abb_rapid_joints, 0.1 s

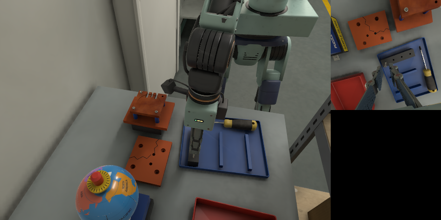R joints 29 51 12 78 -13 51 82, 583 -221 100, 1 -1 -100, -99 10 -1, 22. Torso joints 397. Base. Camera 902 -241 589, -65 -12 -75, -15 99 -3
MoveAbsJ [29.3,51.1,12.3,78.5,-12.9,51.2,82.4], vmax, fine, tool0;
g_MoveTo 21.5;
Set_torso [396.7];
Set_base [0.0,0.0,0.0];

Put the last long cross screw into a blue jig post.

MoveAbsJ [29.4,51.5,12.4,78.5,-12.8,50.7,82.3], vmax, fine, tool0;
Set_base [-0.1,0.0,0.0];
